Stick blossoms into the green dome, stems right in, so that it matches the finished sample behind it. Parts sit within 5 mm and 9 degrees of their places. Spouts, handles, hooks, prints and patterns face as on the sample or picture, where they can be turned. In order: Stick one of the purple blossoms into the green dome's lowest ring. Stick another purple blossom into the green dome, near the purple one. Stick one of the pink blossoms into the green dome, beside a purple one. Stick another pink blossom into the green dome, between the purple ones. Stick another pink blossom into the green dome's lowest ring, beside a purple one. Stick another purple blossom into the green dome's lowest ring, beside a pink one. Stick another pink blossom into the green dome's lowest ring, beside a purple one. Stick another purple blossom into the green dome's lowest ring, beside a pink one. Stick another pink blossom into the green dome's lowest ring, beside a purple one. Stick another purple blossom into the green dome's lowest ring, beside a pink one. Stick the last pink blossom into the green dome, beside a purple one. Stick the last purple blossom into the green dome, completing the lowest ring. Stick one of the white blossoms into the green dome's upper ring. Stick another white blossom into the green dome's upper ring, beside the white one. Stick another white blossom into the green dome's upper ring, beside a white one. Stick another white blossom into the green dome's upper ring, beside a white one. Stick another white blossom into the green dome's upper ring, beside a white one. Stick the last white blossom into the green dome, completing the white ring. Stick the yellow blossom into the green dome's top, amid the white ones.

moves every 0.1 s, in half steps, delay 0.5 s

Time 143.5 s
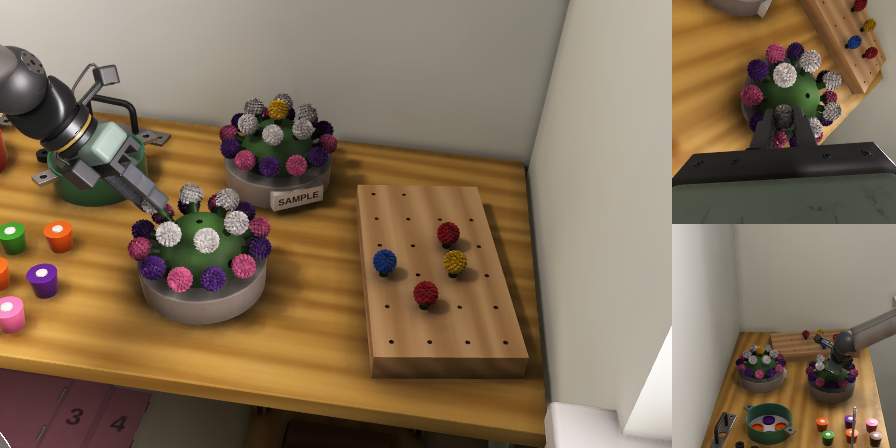C539 R449655448561579505569450447023e381560375

R503504498500502500511
R502502499
R500498500
R495490499
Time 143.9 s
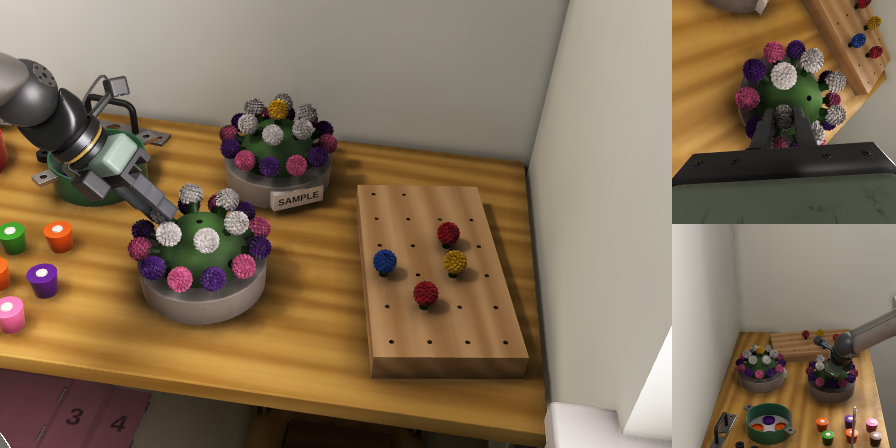C539 R451657447561579506569450447023e382561376

R485470497
R480454498498500501504
R502450499499500503500
R532456500501500506500
R562468499503500512500
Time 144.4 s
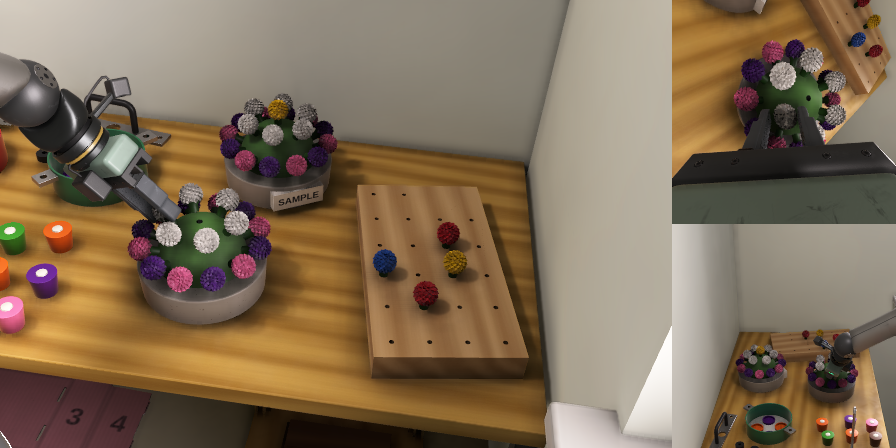C539 R451657447561579505568450446034e382560376

R581478497504500514500
R596490495505502516500
R601502495503502517500
R605508495503500517500
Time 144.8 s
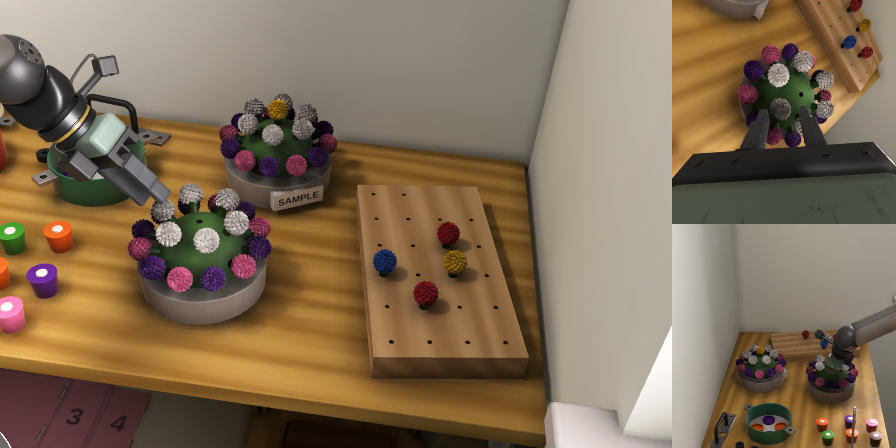C539 R450647447560580505569451447038e386554371

R604514493505500516500
R603518491505500516500
R603520494503500517500e587504526
R604522496503502517500
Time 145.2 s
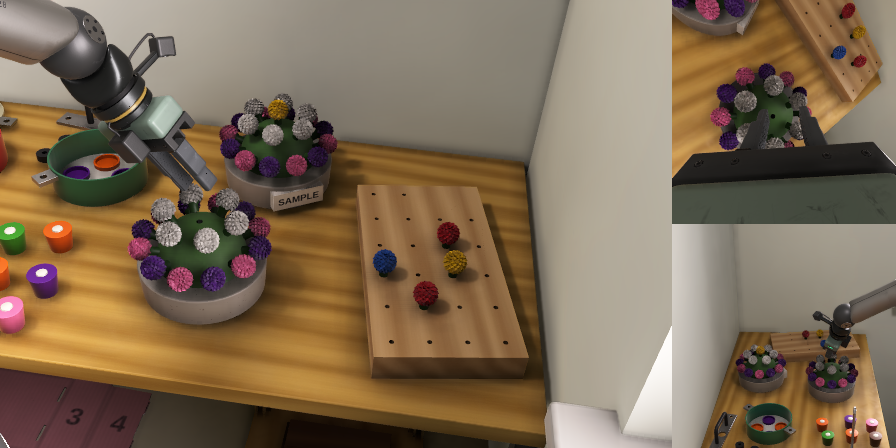C539 R468644446551586507574461445038e403547374

R603524494505502516500
R604524493505500516500
R604524493503500517500
R603526494503502517500
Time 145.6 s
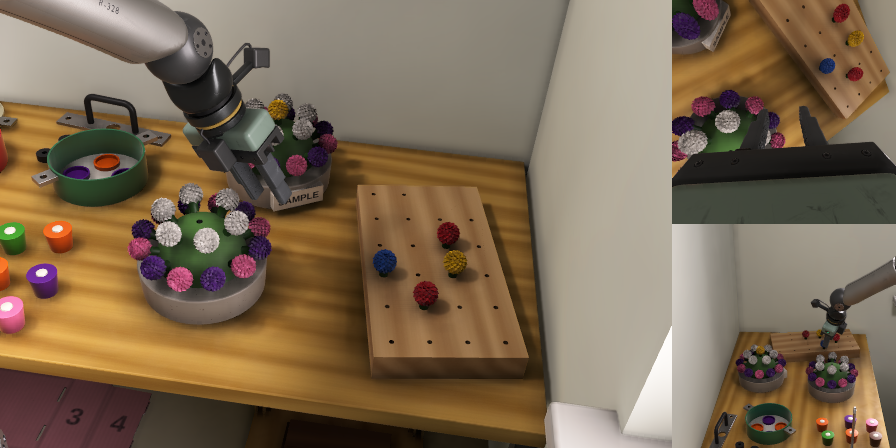C539 R491647444539592509578472444038e423546380

R601526495505502516500
R598526494505502516500
R594524495504500514500
R580520495503500512500
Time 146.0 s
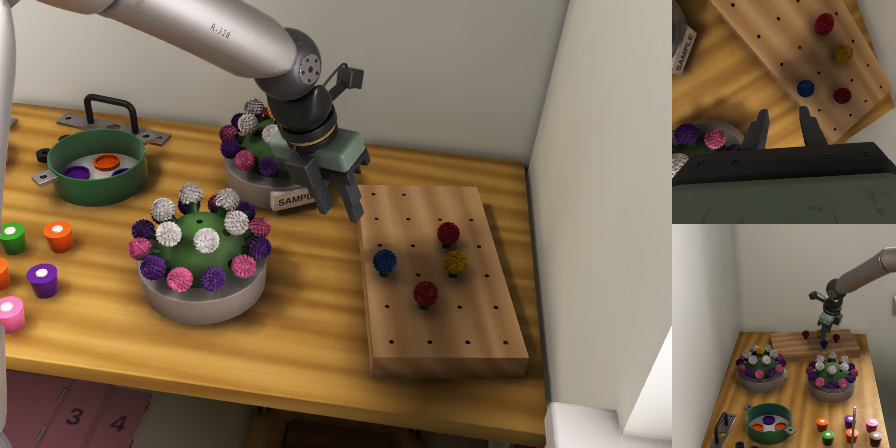C539 R514652443527596511580483443038e444550385

R563516496502502508500
R535510496
R509502499501500502500
hold
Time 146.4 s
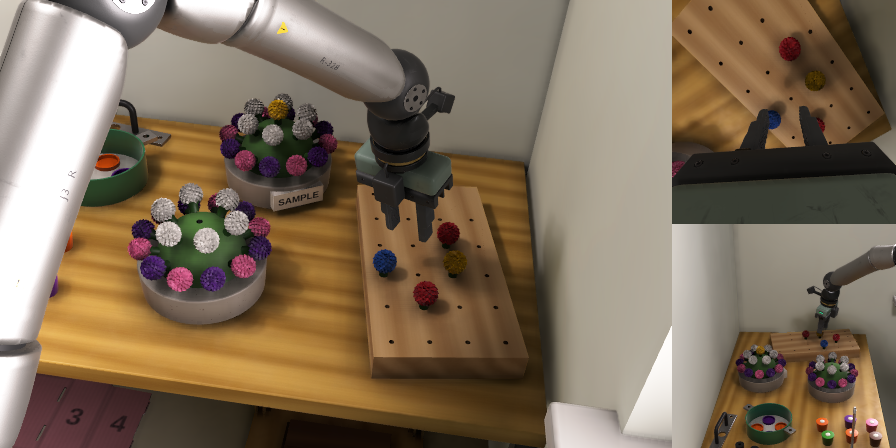C539 R536658442515598513581495441038e466559387

hold
R501524502
R502544503
R505546504
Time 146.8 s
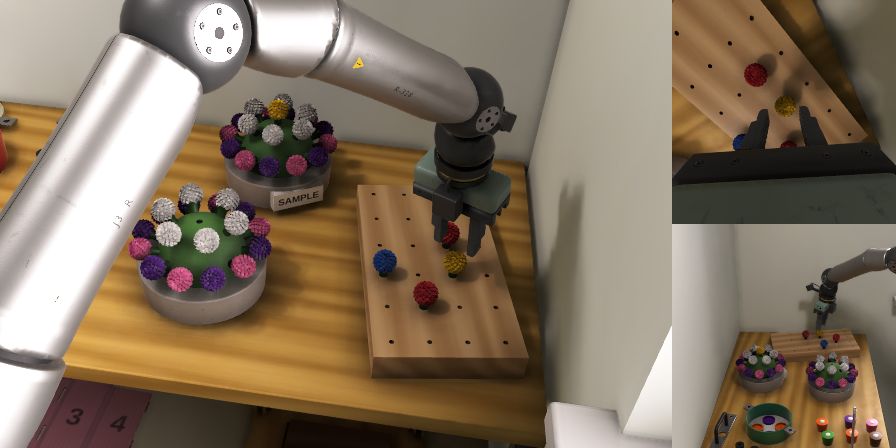C539 R548661441510599514581500441038e474564388

R501532502
R501518502
R500510500499500498482
R500504500
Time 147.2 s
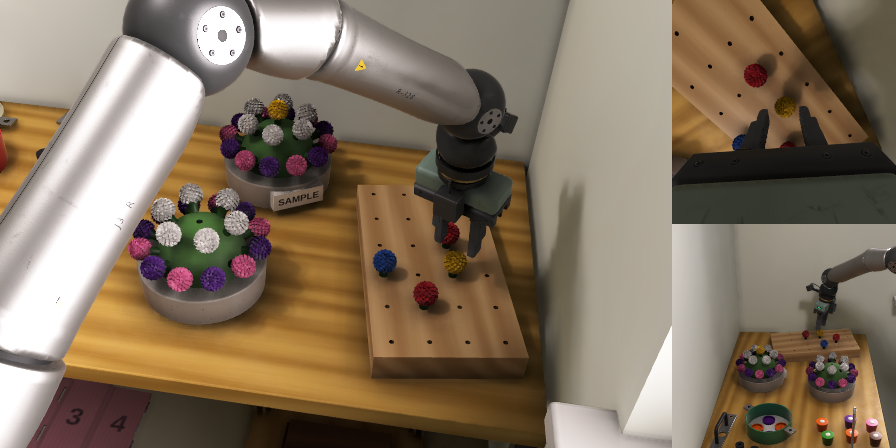C539 R548664442510599514581500441038e475567389

hold
R500498500
R500492500
R500476500
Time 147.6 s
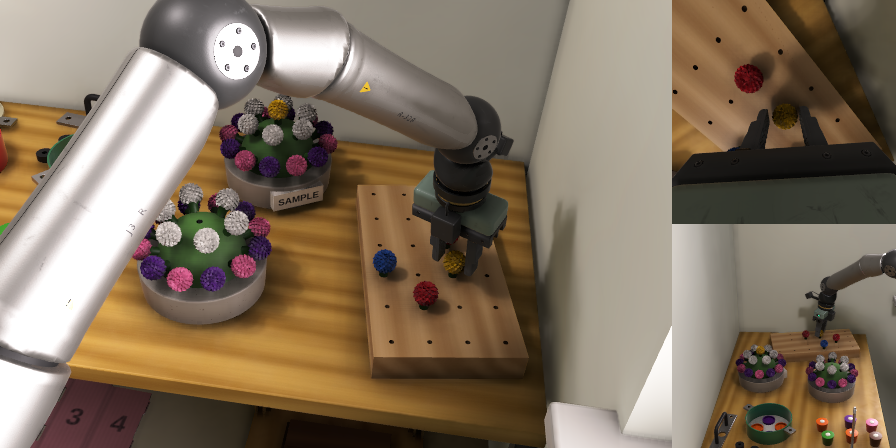C539 R548670442510599514581500441034e476569390

R500460500500500500496
R500446500e486480492
R497438502e482478492
R472440504e470468487
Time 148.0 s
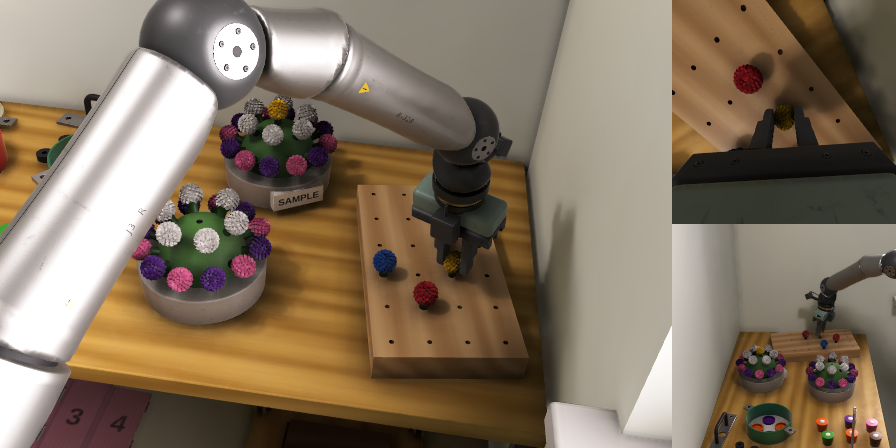C539 R548670442511599514581499441024e476569390

R447442505e454458485
R422446508500498500500e442452483
R409450511e435450480
R403454512
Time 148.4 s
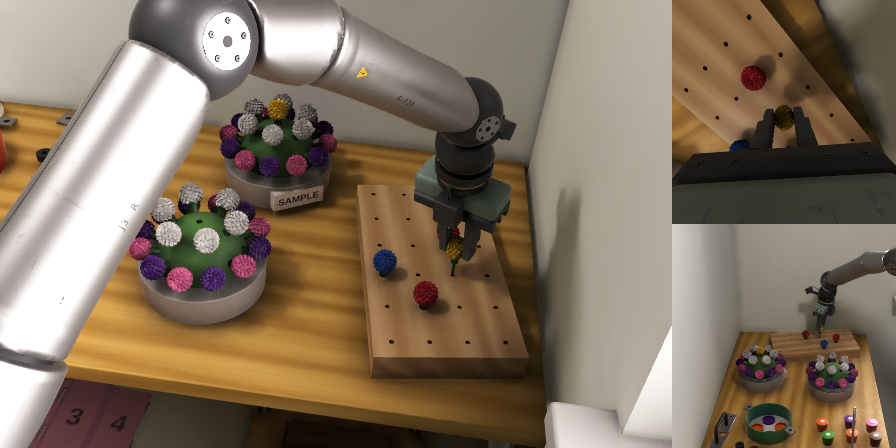C539 R548660442511598514581499441024e473564388

R399458512
R398464510
R398466510
R396470511501498502500
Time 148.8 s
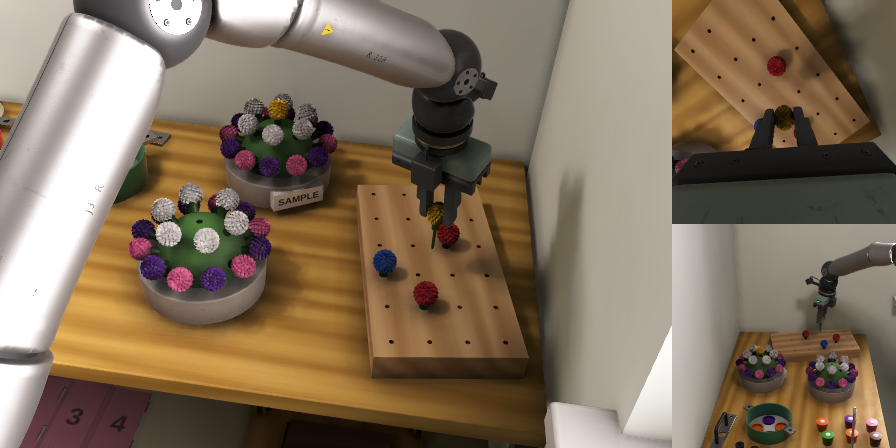C539 R535648444511598514581499442024e460554384

R395474510
R394478508
R391484507498498501500
R395494503
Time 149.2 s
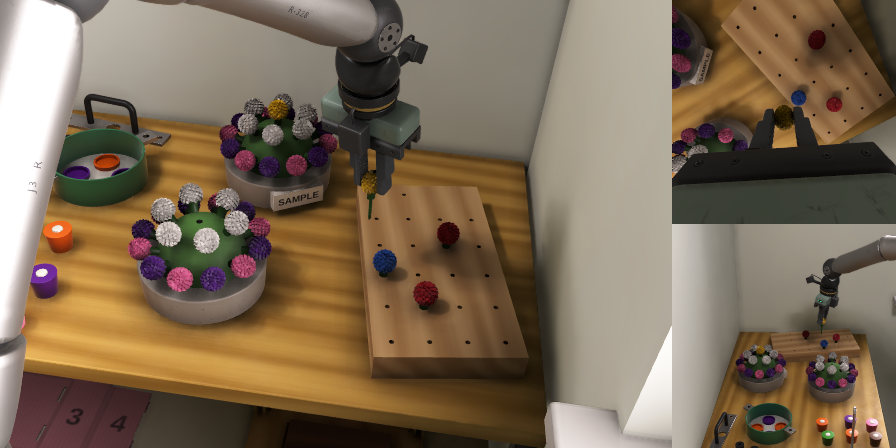C539 R512639446511598514581499442024e446545377

R402504499
R415518493
R430530490
R449540488
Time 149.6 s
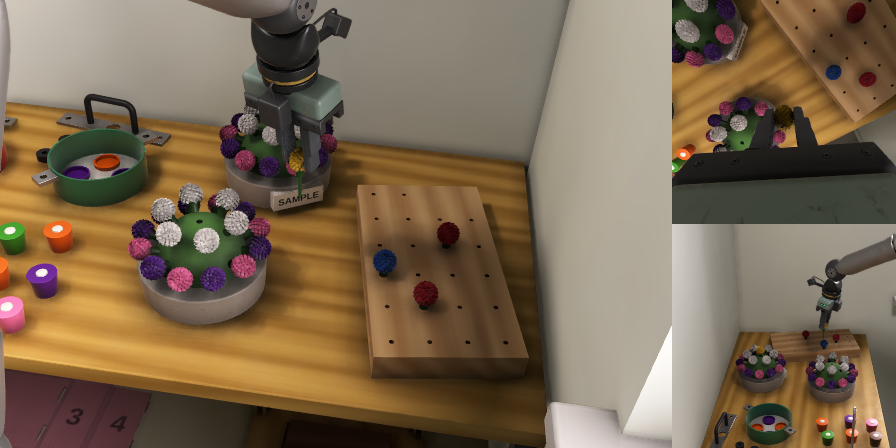C539 R489634448510598515582500443024e436539370

R465540488500498500500
R483524491
hold
R500500500
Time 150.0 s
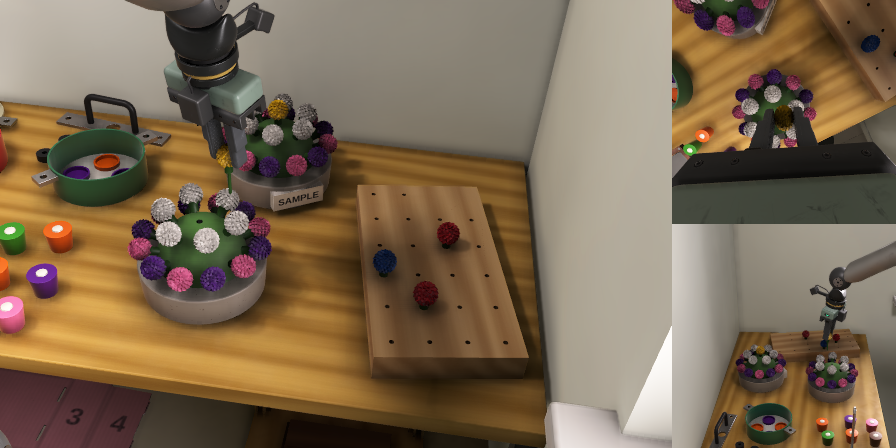C539 R469636447510599514582500443024e430537365

hold
R500502500
R500508500
R500516500
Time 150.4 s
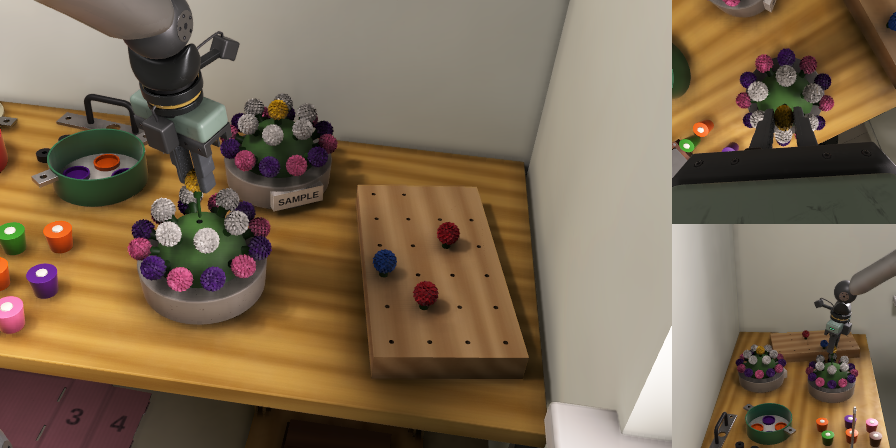C539 R462642445510598514583500444024e428537365

R500524500
R500530500e492508518
R500536500e493512520
R500540500e498512520
R499536498
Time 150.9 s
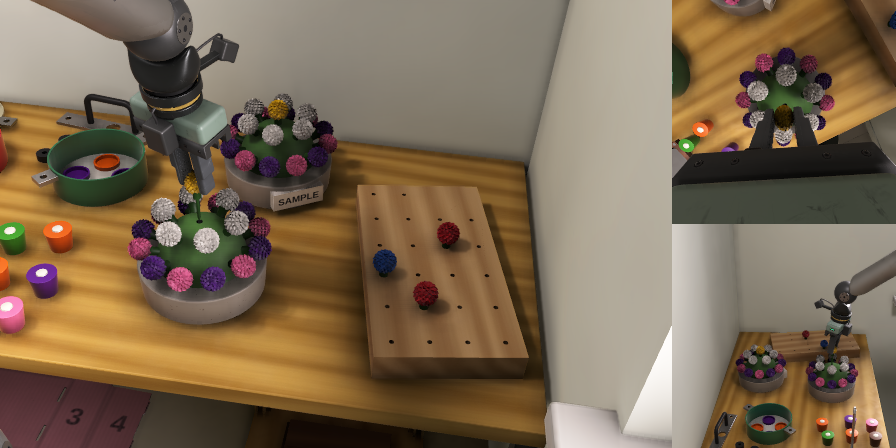C539 R462644445510599514583500444024e428537366

R499530498
hold
R500512500
hold
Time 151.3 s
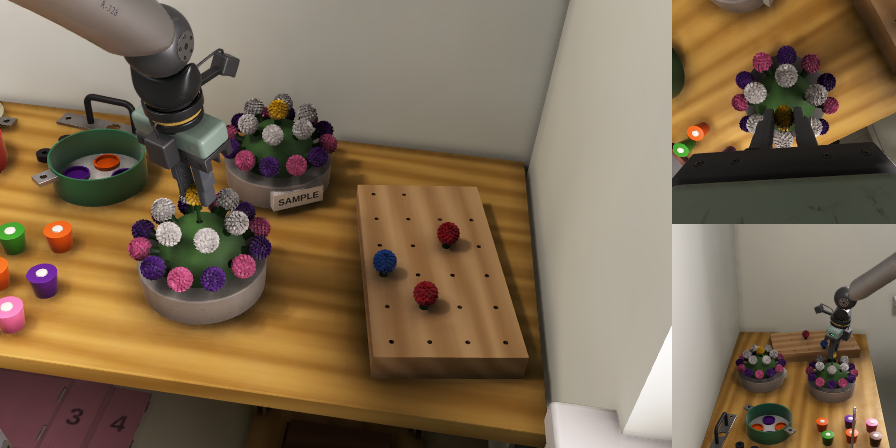C539 R462649445510598514583500444024e427539370

hold
R500508500500500500514
R500504500
R500500500
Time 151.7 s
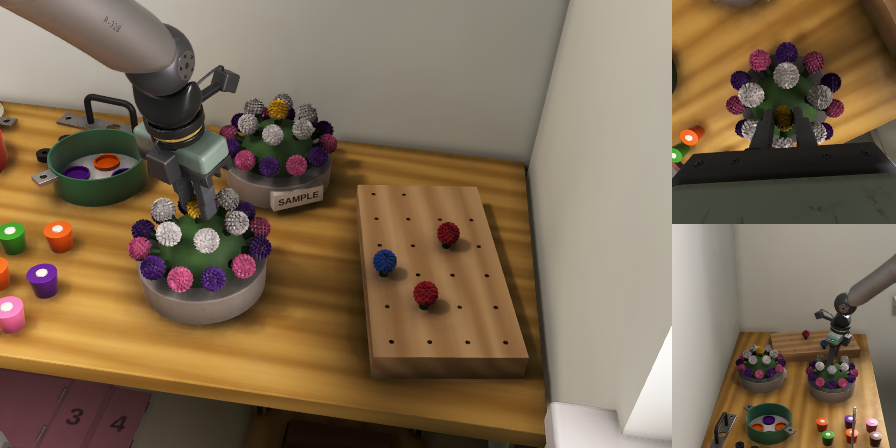C539 R462653445510598515583500444024e427540371

R499494498
R498470497
R497442495500500500517
R493416492
R492402491498500501515
R495398491
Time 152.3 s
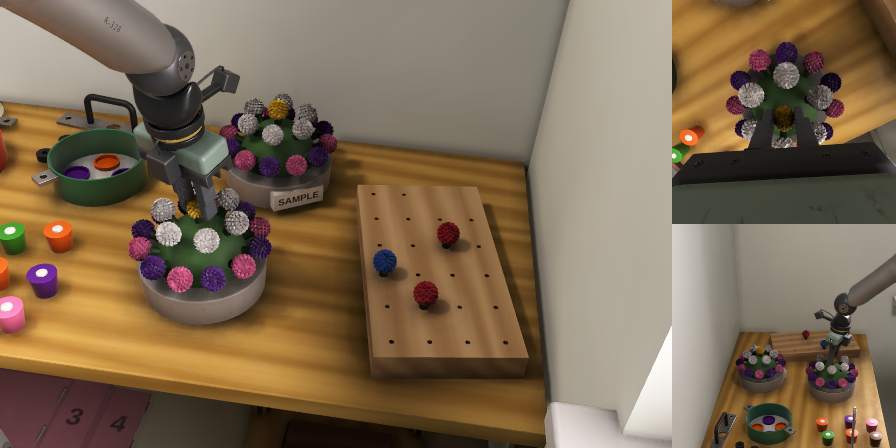C539 R462653445510598514583500444038e427540371

R496404493500500500500
R497426495
R498450497
R500476500
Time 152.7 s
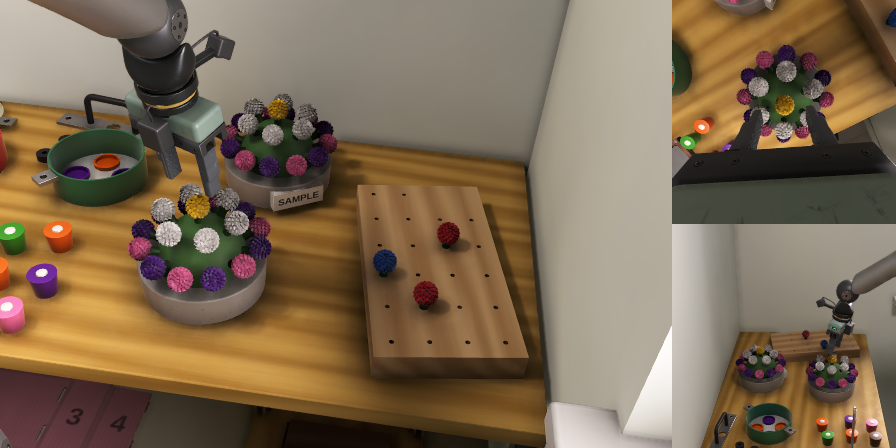C539 R461635444510598514583500444070e428535360

hold
R500500500
hold
hold
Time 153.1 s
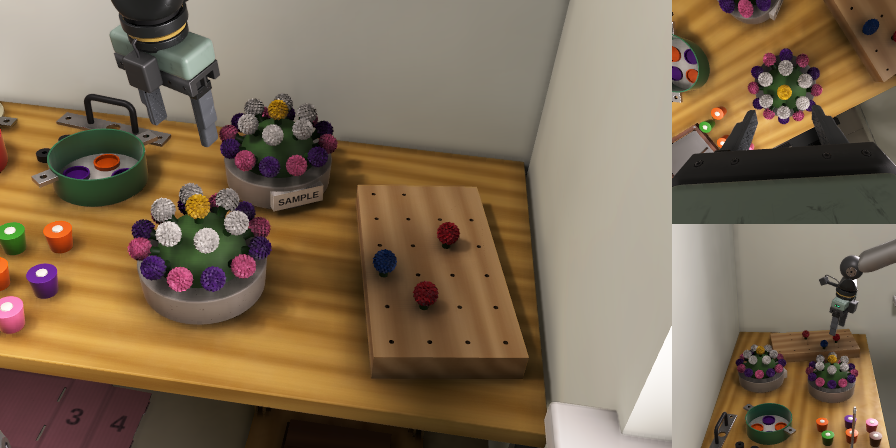C539 R460619442510598514583500444070e429532352

hold
hold
hold
hold
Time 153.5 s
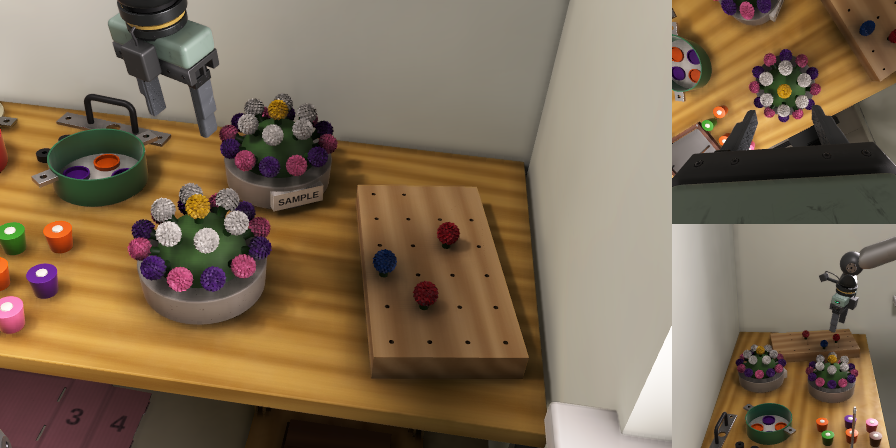C539 R460618442510598514583500444070e430532352

hold
hold
hold
hold
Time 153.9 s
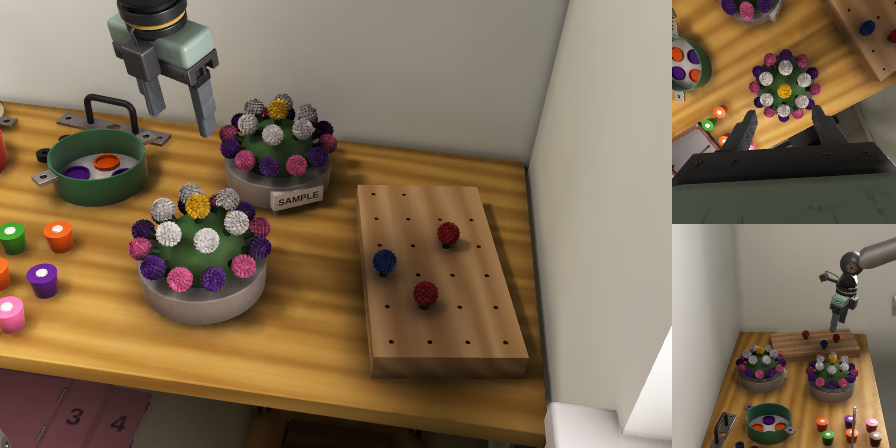C539 R460618442510598514583500444070e430532352

hold
hold
hold
hold
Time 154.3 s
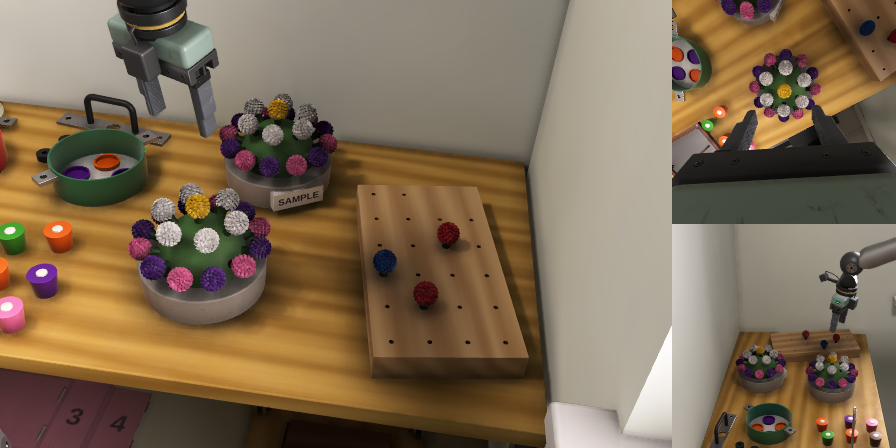C539 R460618442510598514583500444070e430532352

done
